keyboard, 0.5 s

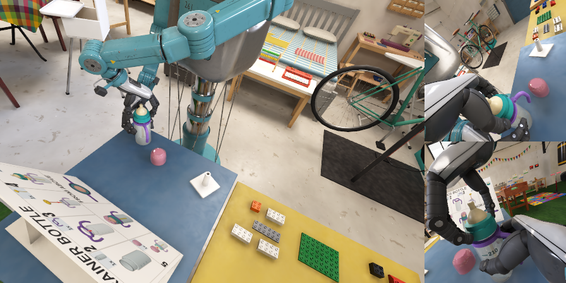R -168 544 557, 53 48 -70, -79 -4 -62, 51, tips 16 11 125, 22 76 125, 5 77 125. L -163 475 559, 0 100 0, -92 0 -38, 55, tips 16 -11 124, 21 -81 125, 4 -81 126. Base. Camera 613, 13 71 70, 98 -19 0

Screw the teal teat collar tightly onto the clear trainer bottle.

R> s1 x15 L> d1 w1 q49 z10 thumb -1 5 0 index 0 -4 0 middle 0 -4 0
